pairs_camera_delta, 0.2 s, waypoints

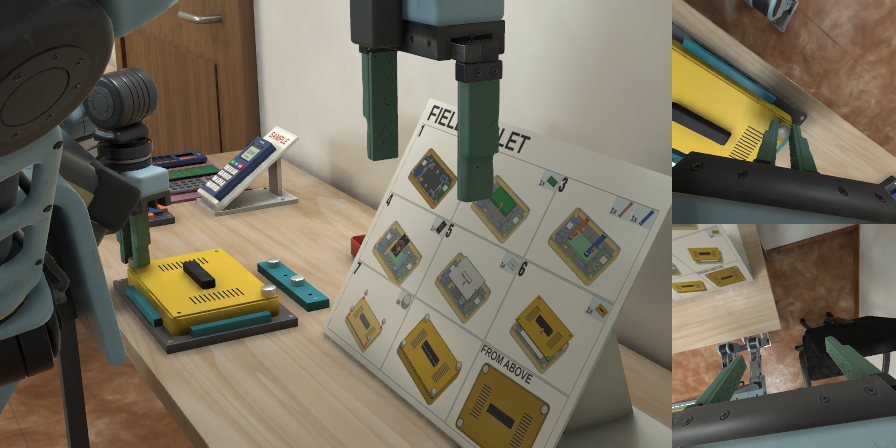R 58 -42 718, 3 95 30, 42 26 -87, 110. L -263 41 1448, 3 95 31, -74 -19 65, 16. Base. Camera 1283, -3 -95 -31

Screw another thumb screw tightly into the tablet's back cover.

R: position x=+0 y=+0 z=+0 | L: position x=+0 y=+0 z=+0 rotation rx=+1.0 ry=+26.2 rz=+8.4 grip=-7
